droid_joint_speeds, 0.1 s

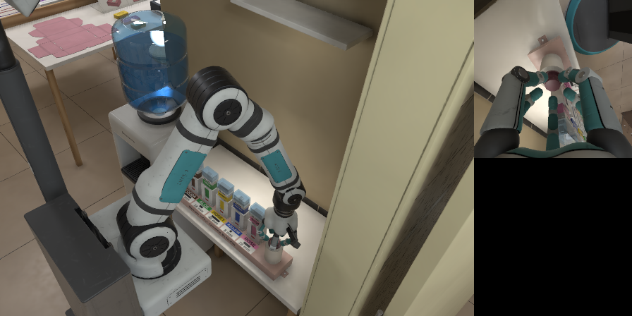R joints 17 24 130 12 28 -131, 438 -88 142, 1 10 -99, -22 97 9, 39, tips 0 -28 146, 26 -8 146, 16 23 147, -16 22 147, -26 -8 146. Torso joints 785. Base. Camera -191 -551 1185, 51 53 -68, 74 -68 3

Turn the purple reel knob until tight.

[-0.24, 0.09, 0.03, -0.78, -0.22, -0.58, 0.81, 0.000, 0.021, 0.000, -0.020, 0.005, 0.000, -0.011, -0.021, 0.000, 0.010, -0.015, 0.000, 0.021, 0.005, 0.000, 0.000, 0.000, 0.000, 0.00]
